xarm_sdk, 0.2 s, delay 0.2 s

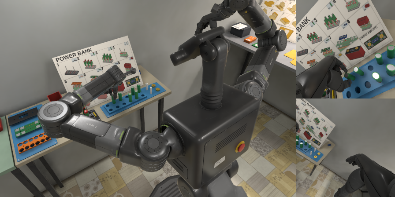R 360 -299 339, 0 0 -100, 100 0 0, 96, tips 15 -12 123, 21 106 124, 4 106 125, -13 107 122, -28 104 102. L 541 136 68, 0 0 -100, -100 -4 0, 12, tips 15 -28 124, 15 -66 126, 7 -44 75, -10 -40 66, -22 -39 60. Base. Camera -220 412 761, 62 -40 -67, -56 -83 -2
right.set_servo_cartesian([359.7, -299.4, 338.9, -179.9, -0.2, 90.0])
right.set_gripper_position(850)
right.move_thumb(14.9, -12.0, 123.1)
right.move_index(21.1, 105.7, 124.2)
right.move_middle(3.9, 106.3, 125.3)
right.move_ring(-12.5, 106.7, 121.6)
right.move_little(-28.1, 104.4, 102.2)
left.set_servo_cartesian([540.8, 136.2, 67.7, 179.9, 0.1, -87.9])
left.set_gripper_position(110)
left.move_thumb(14.9, -27.5, 124.4)
left.move_index(15.4, -66.2, 125.6)
left.move_middle(6.7, -43.8, 74.6)
left.move_ring(-9.9, -40.5, 66.1)
left.move_little(-21.6, -38.7, 59.6)
base.move(0.0, 0.0, 0.0)

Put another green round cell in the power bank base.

right.set_servo_cartesian([360.0, -299.4, 338.7, -179.9, -0.2, 90.0])
left.set_servo_cartesian([541.1, 136.4, 67.7, 179.9, 0.0, -87.9])
left.set_gripper_position(42)
left.move_thumb(14.9, -32.5, 124.4)
left.move_index(15.4, -61.2, 125.6)
left.move_middle(6.6, -43.9, 74.7)
left.move_ring(-9.9, -40.6, 66.2)
left.move_little(-21.3, -38.6, 59.6)
